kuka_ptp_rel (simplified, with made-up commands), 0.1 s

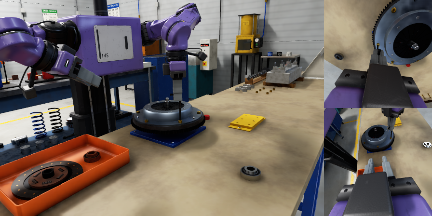R joints 62 89 116 101 -3 -98 -57, 427 -321 264, -4 85 -53, 100 5 0, 26. L joints 105 4 69 75 -43 -90 -44, 509 -53 172, 0 0 -100, -69 73 0, 5. Torso joints 793. Base. Camera 994 -668 361, -65 71 -28, 75 66 -5

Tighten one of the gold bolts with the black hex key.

R: PTP_REL {A1 0.00, A2 -0.12, A3 0.00, A4 -0.13, A5 -0.03, A6 -0.04, A7 0.04}
L: PTP_REL {A1 0.27, A2 0.00, A3 0.03, A4 -0.13, A5 0.41, A6 -0.26, A7 -0.08}
L: GRIP(0.0)
